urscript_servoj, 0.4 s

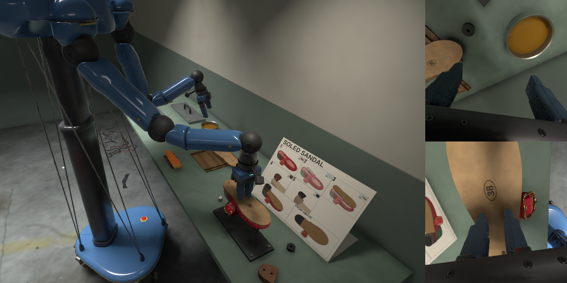R joints 16 43 55 0 -99 -136, 652 -380 998, 0 -1 -100, -86 -50 0, 25. L joints 17 6 115 0 -103 -28, 492 343 1007, 28 9 -95, 17 97 14, 94. Torso joints 786. Base. Camera 526 -1101 1641, 0 86 -51, 100 2 4
servoj([0.2778, 0.7537, 0.9667, -0.0063, -1.7195, -2.3777]) # right
rq_move(188) # right
servoj([0.2973, 0.0963, 2.0034, -0.0032, -1.7971, -0.4943]) # left
rq_move(0) # left
set_torso([0.786])
set_base([0.000, 0.000, 0.0000])

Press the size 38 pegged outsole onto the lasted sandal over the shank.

servoj([0.2770, 0.7605, 0.8906, -0.0058, -1.6537, -2.3765]) # right
servoj([0.2920, 0.1015, 1.9949, -0.0065, -1.7960, -0.4905]) # left
set_base([0.000, 0.000, 0.0002])
